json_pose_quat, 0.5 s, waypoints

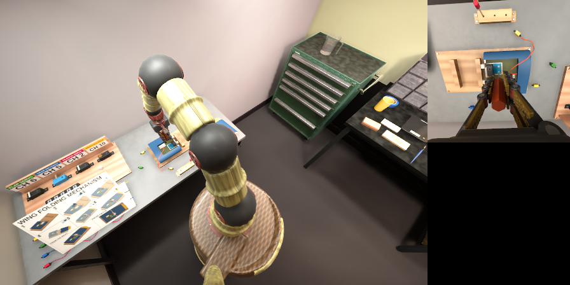R 602 -164 151, 2 -2 -100, 27 96 -1, 21. Base. Camera 20 134 1046, 31 -42 -85, -80 -59 0
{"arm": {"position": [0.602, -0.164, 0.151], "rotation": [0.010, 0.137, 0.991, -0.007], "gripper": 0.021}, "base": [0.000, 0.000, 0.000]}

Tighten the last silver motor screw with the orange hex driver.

{"arm": {"position": [0.608, -0.160, 0.150], "rotation": [0.007, 0.647, 0.763, -0.008], "gripper": 0.012}}
